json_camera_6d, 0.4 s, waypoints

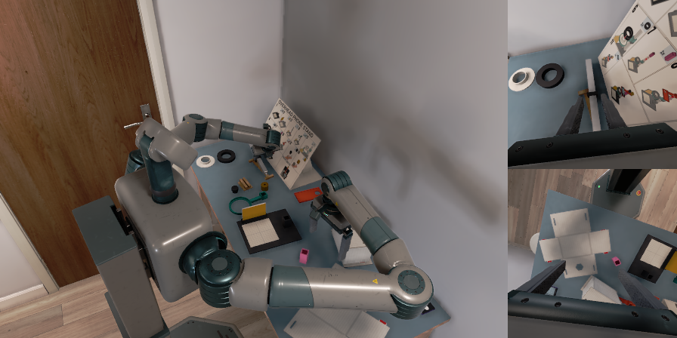R 239 240 1300, 2 75 66, -55 -54 63, 128. L 31 -63 1965, -19 25 95, 93 -25 25, 42. Base. Camera 1317, -2 -75 -66
{"right": {"position": [0.239, 0.240, 1.300], "rotation": [-0.832, 0.378, -0.407, -0.555, -0.543, 0.630], "gripper": 0.128}, "left": {"position": [0.031, -0.063, 1.965], "rotation": [-0.303, -0.935, 0.186, 0.934, -0.252, 0.252], "gripper": 0.042}, "base": [0.000, 0.000, 0.000]}

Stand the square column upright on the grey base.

{"right": {"position": [0.239, 0.240, 1.300], "rotation": [-0.832, 0.378, -0.407, -0.555, -0.543, 0.630], "gripper": 0.128}, "left": {"position": [0.034, -0.030, 1.991], "rotation": [-0.292, -0.939, 0.182, 0.937, -0.243, 0.250], "gripper": 0.042}, "base": [0.000, 0.000, 0.000]}
